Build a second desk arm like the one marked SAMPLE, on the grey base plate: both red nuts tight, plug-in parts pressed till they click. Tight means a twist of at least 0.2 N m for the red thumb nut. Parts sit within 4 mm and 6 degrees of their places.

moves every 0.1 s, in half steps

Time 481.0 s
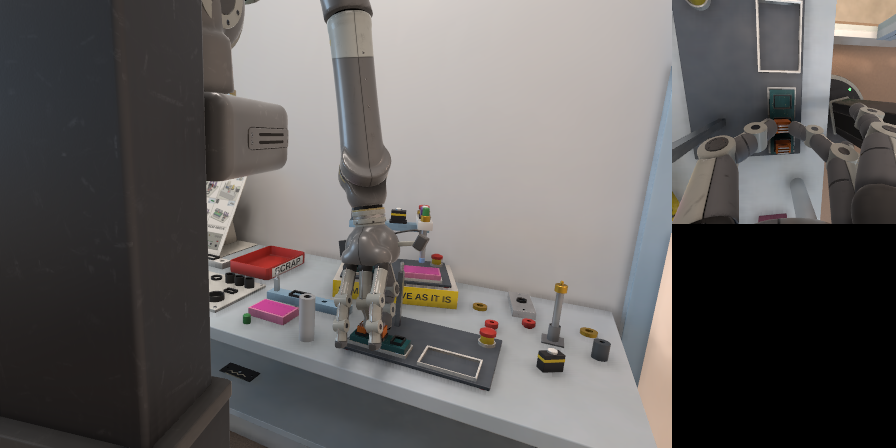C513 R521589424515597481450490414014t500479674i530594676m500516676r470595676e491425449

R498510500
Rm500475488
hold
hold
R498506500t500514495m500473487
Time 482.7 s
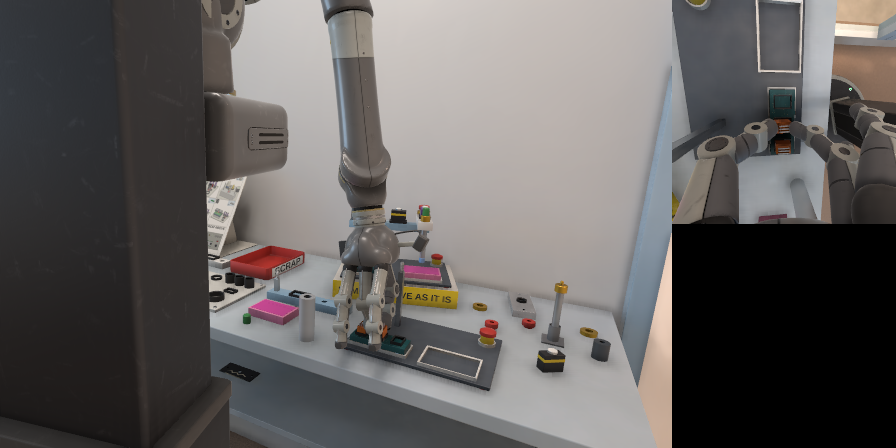C513 R521589424515597481450490414014t500480674i530594676m500517676r470595676e491425449

hold
hold
R498506500
R498504500
R500504502
hold
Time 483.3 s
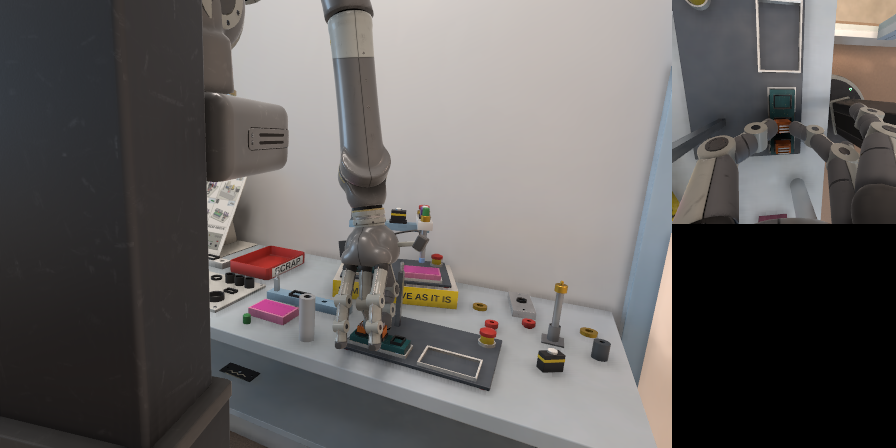C513 R521589424515597481450490414014t500479674i530594676m500516676r470595676e491425449

R499506504
hold
R496506503
R494506501
R496506499
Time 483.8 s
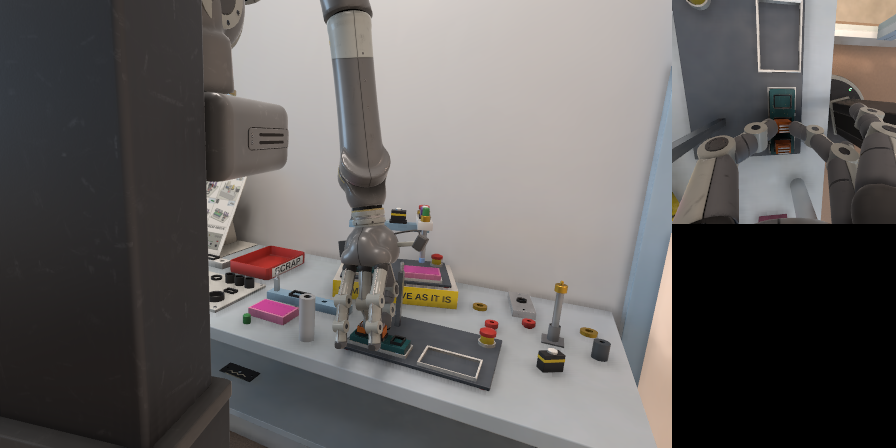C513 R520589424515597481450490414013t500479674i530594676m500516676r470595676e491425449

R497506496
hold
R500506498
R502506498
R502506500
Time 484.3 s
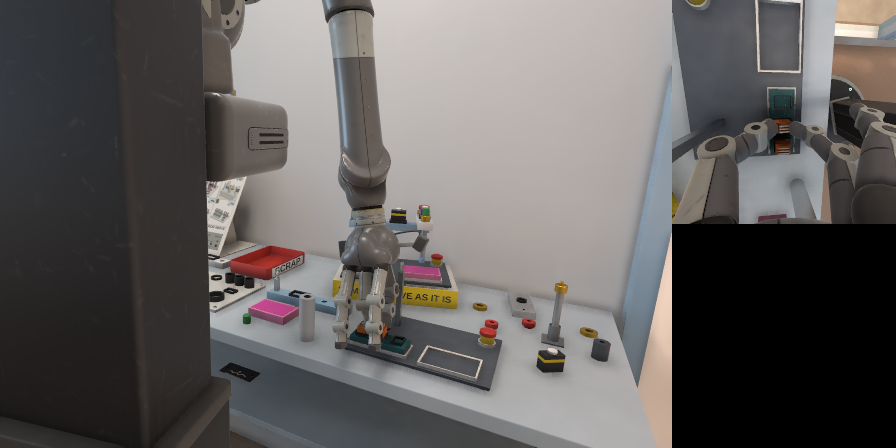C513 R521589424515597481450491414014t500479674i530594676m500516676r470595676e492425449

R500508500
R498508500
hold
hold
R498510500
R498516500
